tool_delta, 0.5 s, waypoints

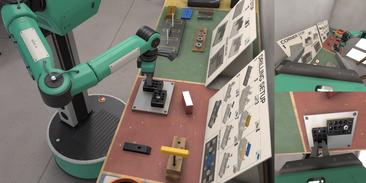R -4 830 923, -1 100 1, -15 1 -99, 13. L 234 554 1343, 13 33 -93, -99 -3 -14, 110. Base. Camera 886, -5 69 72, 100 7 0

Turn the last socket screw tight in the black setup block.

R500501500500501629487 L500500500500500500500 B500500500
